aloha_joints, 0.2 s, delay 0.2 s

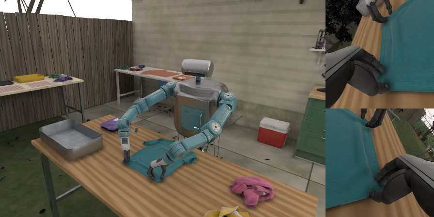R joints 80 21 -73 50 87 -51 -30, 675 -134 817, 0 0 -100, 64 77 0, 27, tips 15 26 124, 21 68 125, 4 68 125. L joints 77 9 -45 31 73 -64 -54, 683 127 818, 0 0 -100, -50 87 0, 27, tips 15 -26 124, 21 -68 125, 4 -68 125. Torso joints 245. Base. Camera 1419 756 1576, -73 -59 -34, -64 77 2
[1.339, 0.162, -0.792, 0.549, 1.280, -1.123, -0.942, 0.28, 0.015, -0.026, 0.124, 0.021, -0.068, 0.125, 0.004, -0.068, 0.125, 1.393, 0.370, -1.271, 0.870, 1.521, -0.895, -0.528, 0.28, 0.015, 0.026, 0.124, 0.021, 0.068, 0.125, 0.004, 0.068, 0.125, 0.245, 0.000, 0.000, 0.000]

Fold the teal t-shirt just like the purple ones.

[1.339, 0.162, -0.792, 0.549, 1.280, -1.123, -0.942, 0.36, 0.015, -0.022, 0.124, 0.021, -0.072, 0.125, 0.004, -0.071, 0.125, 1.393, 0.370, -1.271, 0.870, 1.521, -0.895, -0.528, 0.36, 0.015, 0.022, 0.124, 0.021, 0.071, 0.125, 0.004, 0.072, 0.125, 0.245, 0.000, 0.000, 0.000]
